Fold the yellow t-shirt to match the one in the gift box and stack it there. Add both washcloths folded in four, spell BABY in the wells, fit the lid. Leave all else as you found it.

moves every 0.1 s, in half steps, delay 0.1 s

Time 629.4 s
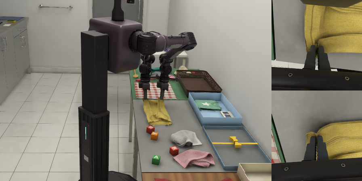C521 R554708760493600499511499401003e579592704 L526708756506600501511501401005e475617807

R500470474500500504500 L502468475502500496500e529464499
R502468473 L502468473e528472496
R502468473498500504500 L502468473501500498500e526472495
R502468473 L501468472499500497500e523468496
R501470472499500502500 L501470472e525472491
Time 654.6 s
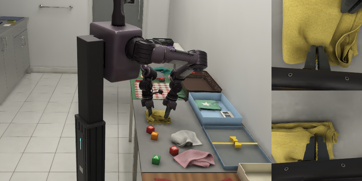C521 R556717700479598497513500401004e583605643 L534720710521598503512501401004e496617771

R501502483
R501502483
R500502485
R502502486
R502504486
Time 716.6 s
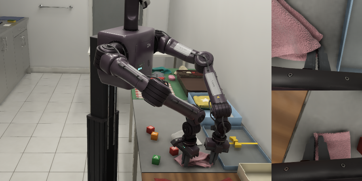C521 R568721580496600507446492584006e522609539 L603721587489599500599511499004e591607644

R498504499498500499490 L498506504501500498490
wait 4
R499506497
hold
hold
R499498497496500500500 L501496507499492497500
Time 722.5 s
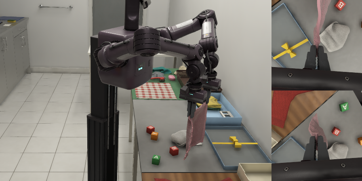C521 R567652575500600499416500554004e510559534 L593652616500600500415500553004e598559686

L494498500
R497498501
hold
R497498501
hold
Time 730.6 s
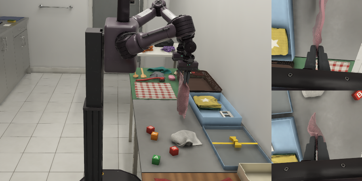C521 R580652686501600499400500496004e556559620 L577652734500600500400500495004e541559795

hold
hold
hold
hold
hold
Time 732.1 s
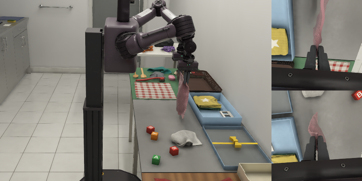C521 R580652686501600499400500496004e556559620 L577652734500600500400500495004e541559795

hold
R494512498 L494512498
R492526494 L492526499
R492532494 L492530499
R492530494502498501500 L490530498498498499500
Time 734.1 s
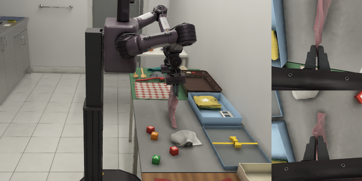C521 R566672683513599500401513494004e559567618 L563672734513599500401513495004e543568798

R475514498500500496500 L475514498500500494500
R473514498500500494500 L475516498
R475516498 L473516498502500496500
R471522497 L473520498502500496500
R469526496501500498500 L468526498
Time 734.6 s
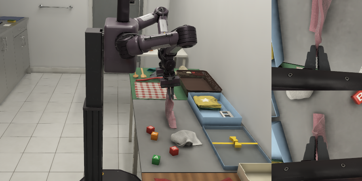C521 R559678683517599501402517494004e561571621 L556678734517598501402517495004e545572796

R467530497 L467530497
R466530499 L466530499
R464530498 L464530498
R465530496e509516521 L465530496
R467530497e510520523 L467530497e507544499
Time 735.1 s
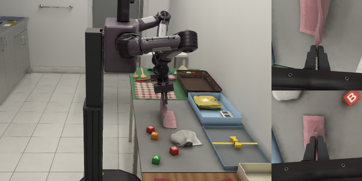C521 R550686682517598501402517495004e564577626 L547686733517598501402517495004e549578793

R467528497 L468530498e506546502
R470526499498500504500 L470526499498498504500
R475524498499500508500 L475522498499500508500
R477522497500500511500 L477522497500500511500
R477520497500500511500 L477520497500500511500
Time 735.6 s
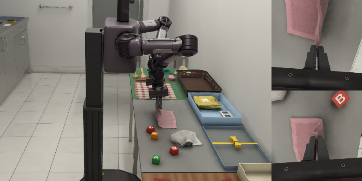C521 R543693682513599500401513494004e565582629 L540693733513599500401513495004e550586793

R486510498 L486512498
hold
L498498499
hold
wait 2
R501500498 L501500498
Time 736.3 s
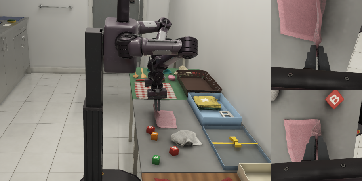C521 R541695682510600500401510495004e565585628 L538695733509600500401509495004e550588793

L501500498500498500500
hold
hold
R504500500499502508500 L507500499500502506500
R511500500499502517500 L517500501500504515500
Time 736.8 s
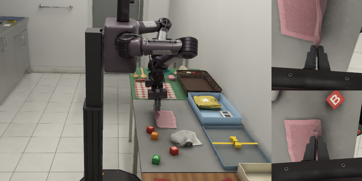C521 R541695681509600500401509495004e565585628 L539695733508600500401508495004e550588793

R515500500501504520500 L521498502499504519500
R514500502501504518500 L522498500499504517500
R513500501501504518500 L519500501499504517500
R513500501499504517500 L519500501499504519500
R513500501499504519500 L519498501499504519500
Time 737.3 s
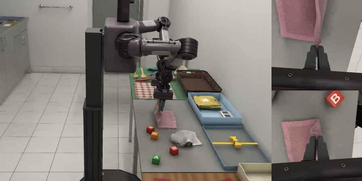C521 R546696682490600500400490499004e564585622 L546696733490600500400490499004e549587795

R513500501499504519500 L519498501501504518500
R515504500502502516500e499498502 L519504501500502515500
R518508499503500514500e500500504 L519508501500500515500
R520508499500500515500e502512505 L517510501500500515500
R520510499498500514500e504514510 L518510499501500513500e516502476
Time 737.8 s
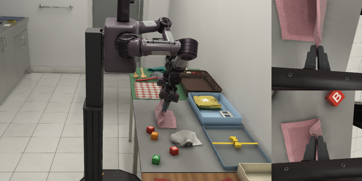C521 R551697682476597501403476500004e563585621 L551697734476597500403476501004e550587793

R520510499499500513500 L520510499501500513500
R518510499499500513500 L520508499501500513500
R518510499500500515500 L518510499499500513500
R517510501501500513500 L518510499499500513500
R515512500499500513500 L515512500501500513500
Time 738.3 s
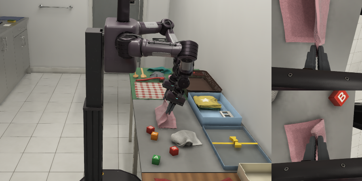C521 R557700682464593500407464500004e564588624 L557700733465594500406465501004e554589787

R513516499500500511500 L513514499501500513500
R513518499500500511500 L513518501500500511500
R512518498499500513500 L513518501500500511500
R512516498499500513500 L511518500500500511500
R513516499500500511500 L511518500500500511500
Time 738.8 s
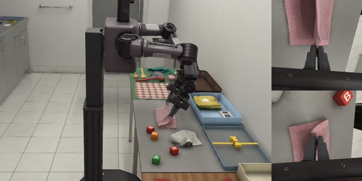C521 R561705682454589500411454500004e566593630 L561705733454589500411454501004e557594779

R513518499502500512500e500532526 L513516501500500511500
R511518500502500512500e499536528 L511516500502500512500
R509522499500500511500e498532536 L510520497500500511500
R507524499499500508500e498536536 L508524497500500511500
R506526500499500508500e492544536 L506526500501500509500
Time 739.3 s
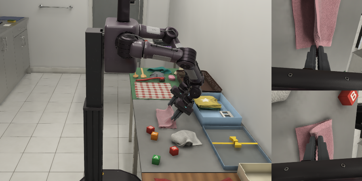C521 R565710682445583500417445500004e566600637 L565710733445584500416445501004e559599770

R504526500500500511500e492538546 L506526500501500509500
R505526498500500511500 L506528500501500509500
R507524499499500508500 L504526500501500509500
R502514501500500504500 L502514501
hold
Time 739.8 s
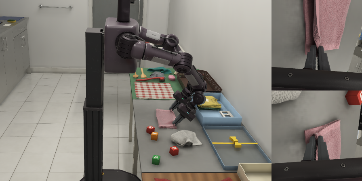C521 R567718682438578500422438500004e564610649 L567718733438579500421438500004e559609756

hold
hold
hold
L496498500
R494498498 L493498501
hold
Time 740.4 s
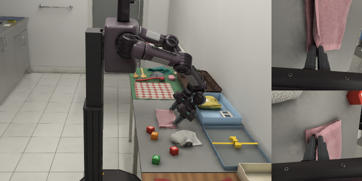C521 R567718682438579500421438500004e564610648 L567718733438579500421438500004e559609756

hold
hold
R494498498500500500512 L495498502500500500512
R494496498500500500513 L495496502500500500513
R500490500 L502490501
R506484500500500500510 L507482499499500502511
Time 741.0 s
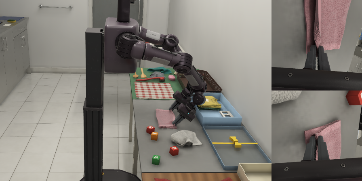C521 R567718682438579501421438500008e564610647 L567718734439579500421439500008e559609757

R511480500 L509480499
R512478498 L508480501
R507470499 L506472500
R501462498500500500504 L502462501501500498503
R499458497 L497458501
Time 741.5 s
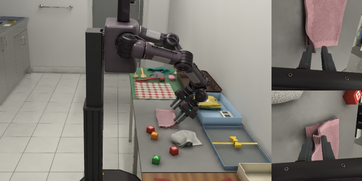C521 R570712682438579501421438500018e565606648 L570712733438578500422438501019e560606756

R498462499 L497460501500500500500
R498476499 L496474500
hold
hold
hold
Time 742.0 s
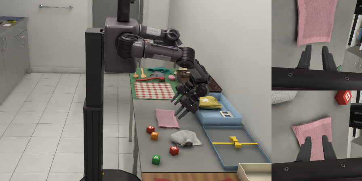C521 R570705682438579501421438500022e566601644 L570705734438579500421438501022e560600759

R491498505504488495503 L494496510500500496500
R487496512508476490506 L490490520500500489500
R485494515509470489500 L488488523502498486500
R486496518511468489504 L488488523500498485500
R489496517511470489500 L491488522499500487500
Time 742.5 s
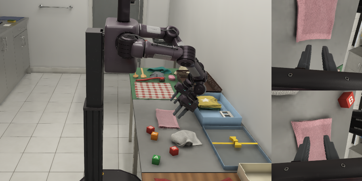C521 R569705684443582496419443485028e566599644 L569703737444583500417444500022e559596769

R488496514511470489503 L490490520501500487500
R488496513511470489500 L491490518501498487500
R490496513511470489503 L490488520501498487500
R489496515511470489500 L491488522501498487500
R489496515509470489503 L492488520499500487500
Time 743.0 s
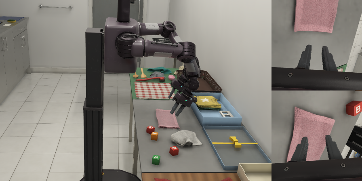C521 R566704688454588489423454457036e566594646 L567701743455589500411455499022e556591783

R487498516511470489500 L492488520502500486500
R488496514511470489500e499478513 L490488520502498486500
R489496515511470489500 L491488518501498487500
R489496515511470489505 L492488520501500487500
R489496515511470489500 L492488520501500487500
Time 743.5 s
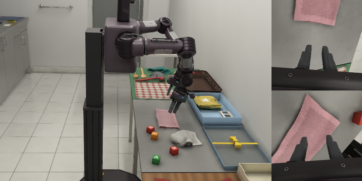C521 R563703694468594486437468429044e566588649 L565698749468595500405468498022e549586796

R491496516511470489503 L490488520499498487500
R491496516511470489500 L490488520499498487500
R489496517511470489503 L490488520501498487500
R487496516511470489500 L492488519501500487500e472502532
R489496515511470489500 L492488519501500487500e469508535
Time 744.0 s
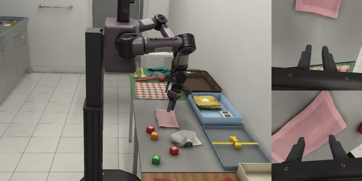C521 R561702699481598489458482411050e566584651 L563695755480598499402480497022e541584806

R489496515511470489500 L490486520502498486500e467504532
R491494518511470489505 L490486520502498486500e465502533
R489496517511470489500 L490488520501500487500e467508528
R489496517511470489503 L492488519501500487500e464504531
R489496517511470489500 L492488519501498487500e462500530
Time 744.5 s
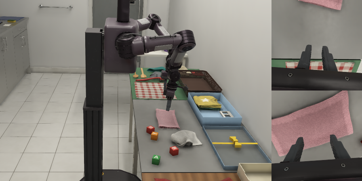C521 R559702703493600494481493402055e565581653 L561692761491600500400491496022e532585813

R489496515508472490500 L492488519501498487500
R494496508505484493500
R497498503 L497496501
hold
R499500497502500501500
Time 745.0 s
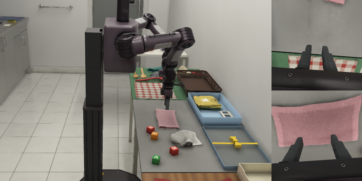C521 R557701707500600499500499400058e565579654 L560690764500600500400500495022e525585818

hold
hold
hold
hold
hold
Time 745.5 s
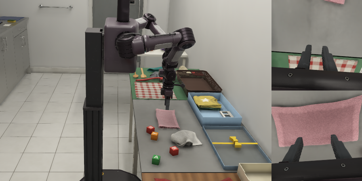C521 R557701707500600500500500400058e565579654 L560690764499600500400499495022e525585818

L500500496
R499498497
L499498497
hold
hold
R499514497
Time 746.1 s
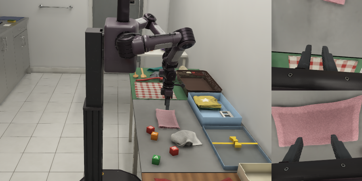C521 R557701707500600500500500400058e565579654 L561690764499600500400499495022e525585818

R501528498
R500534500e503534510
R502534501500498500503e504542500
R503534499e506552490 Le500506500
R501532498e503554488
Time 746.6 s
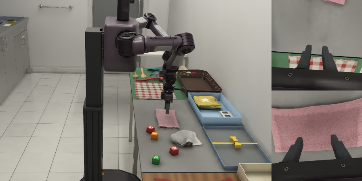C521 R558710707500600500500500400059e566589654 L561690764499600500400499495022e526585818

R499528497e500546494
R499526497e499536497 L498496499501500498500
R499526497e498532499
R498524499e497530501
R498514499e498520499
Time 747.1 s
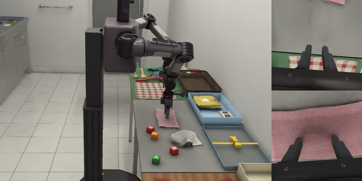C521 R558717707500600500500500400061e566597652 L561690764500600500400500495022e525586818

hold
hold
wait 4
R501498498
hold
hold
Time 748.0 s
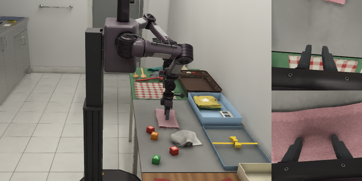C521 R559718707500600500500500400061e565599652 L561690764500600500400500495022e525586818

hold
R496502498
R496504498
R499506497
R499506497
R498506499
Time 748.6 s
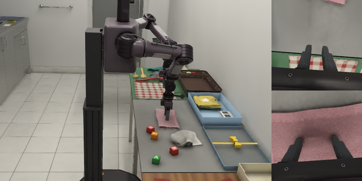C521 R559719707500600500500500400061e565600652 L561690764500600500400500495022e525586818

R498506499500500500497
R497506497
R497506497
R497506497500500500509
hold
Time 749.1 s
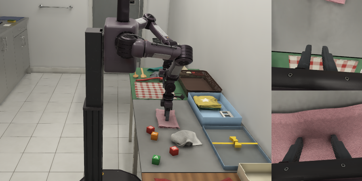C521 R558721707500600500500500400059e565601652 L561690764500600500400500495022e525586818

hold
R499506497
hold
hold
R497506497501500498496
hold
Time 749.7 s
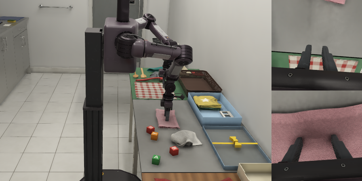C521 R559721707500600500500500400060e565601653 L561690764500600500400500495022e525586818

hold
hold
hold
hold
R499506497499500502496
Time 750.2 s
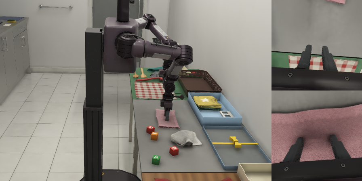C521 R558721707501600500500500400056e565601652 L561690764500600500400500495022e525586818

hold
hold
hold
R497504497501500498496
hold
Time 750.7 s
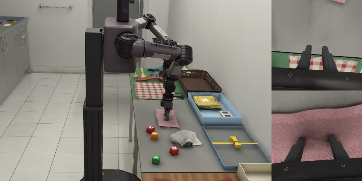C521 R558721708500600500500500400049e565601653 L561690764500600500400500495022e525586818

R498506495500500500497
hold
R497506497500500500497
hold
hold
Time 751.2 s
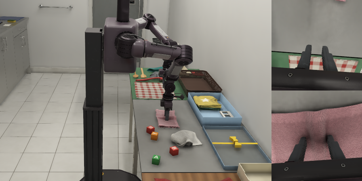C521 R558721708500600500500500400043e565601652 L561690764500600500400500495022e525586818

hold
R497506497500500500497
hold
R500506496
hold
R498506495498500499495
hold
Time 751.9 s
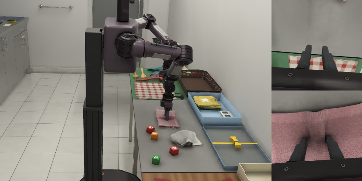C521 R558721707500600500500500400036e565601652 L561690764500600500400500495022e525586818

hold
hold
R497506497500500500496
hold
hold
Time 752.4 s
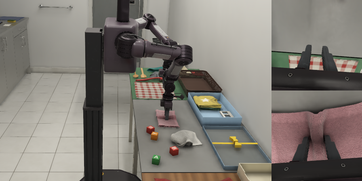C521 R558721708501600500500500400032e565601653 L561690764500600500400500495022e525586818

hold
R499506497500500500496
hold
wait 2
R498506495500500500496
hold
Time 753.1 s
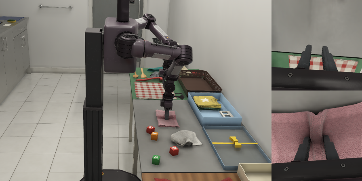C521 R558721708500600500501500400025e565601653 L561690764500600500400500495022e525586818

hold
hold
R498506495500502500495
hold
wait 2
R500506496500500500495
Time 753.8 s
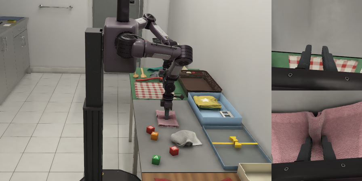C521 R558721708500600500500500400021e565601652 L561690764500600500400500495022e525586818

hold
hold
hold
R500506496498500499494
hold
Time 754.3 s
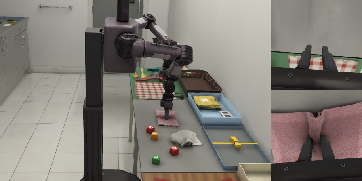C521 R558721707500600500500500400015e565601653 L561690764500600500400500495022e525586818

R497506497
hold
R499506497500500500494
R499506497500500500504
R497506497500500500506
